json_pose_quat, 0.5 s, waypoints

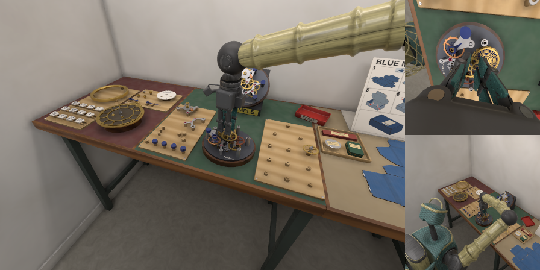R 670 22 83, 1 0 -100, 92 -40 1, 19. Base. Camera 136 15 452, 78 14 -61, 17 -99 0
{"arm": {"position": [0.670, 0.022, 0.083], "rotation": [0.003, 0.837, 0.547, 0.002], "gripper": 0.019}, "base": [0.000, 0.000, 0.000]}

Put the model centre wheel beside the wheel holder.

{"arm": {"position": [0.669, 0.021, 0.083], "rotation": [0.001, 0.837, 0.547, -0.001], "gripper": 0.016}}
